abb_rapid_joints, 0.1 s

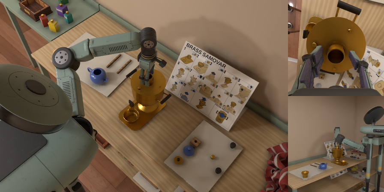R joints -62 112 73 101 65 101 28, 682 48 244, 0 0 -100, 96 29 0, 66. Torso joints 605. Base. Camera 30 -544 1311, 42 40 -81, 68 -73 -1
MoveAbsJ [-61.7,111.7,73.1,101.4,65.0,100.9,27.6], vmax, fine, tool0;
g_MoveTo 66.2;
Set_torso [605.1];
Set_base [0.0,0.0,0.0];

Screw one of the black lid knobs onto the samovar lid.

MoveAbsJ [-59.9,114.4,71.6,99.4,62.4,102.3,24.0], vmax, fine, tool0;
g_MoveTo 63.2;
Set_base [0.0,0.1,0.0];
